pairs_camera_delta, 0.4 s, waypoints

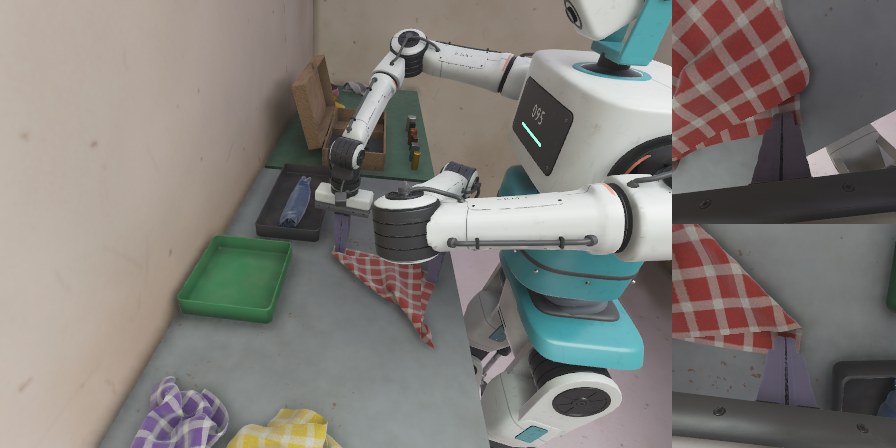R 12 58 965, -4 81 59, -96 -20 20, 1. L 227 122 891, -4 81 59, 49 -49 72, 0. Base. Camera 624, 4 -81 -58

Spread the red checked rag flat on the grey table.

R: position x=+1 y=-1 z=-1 rotation rx=+0.0 ry=+0.1 rz=-0.1 grip=+5 | L: position x=-1 y=+0 z=-2 rotation rx=-0.1 ry=+0.0 rz=+0.0 grip=+6 | base forward=+0 left=+0 turn_left=+0.0
